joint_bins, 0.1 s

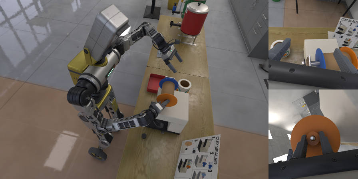R joints 14 -3 -13 111 -122 65 58, 470 39 320, 43 89 -15, -25 -4 -97, 30. L joints 99 72 -74 130 -111 75 53, 464 248 460, 76 -10 -64, -13 -99 0, 110. Torso joints 464. Base. Camera 449 -582 1134, -19 61 -77, 93 36 5

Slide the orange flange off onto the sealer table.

128 131 131 128 132 129 127 0 128 128 128 128 128 128 128 255 128 128 128 128
